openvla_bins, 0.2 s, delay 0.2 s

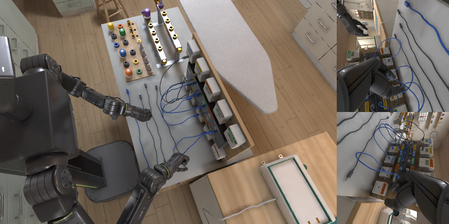R 77 226 839, 73 39 56, 19 -90 39, 13, tips 13 22 104, 13 57 106, 6 36 62, -9 34 55, -18 33 50. L -104 6 1009, 51 -22 83, -73 -63 28, 11, tips 13 -23 104, 13 -56 105, 5 -36 62, -8 -34 55, -18 -33 50. Base. Camera 1046, 0 -40 -92

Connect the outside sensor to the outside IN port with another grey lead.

133 135 147 128 139 153 40 128 128 128 128 128 128 128 128 128 128 128 128 128 128 128 119 95 145 128 117 103 35 128 128 128 128 128 128 128 128 128 128 128 128 128 128 128 128 128 128
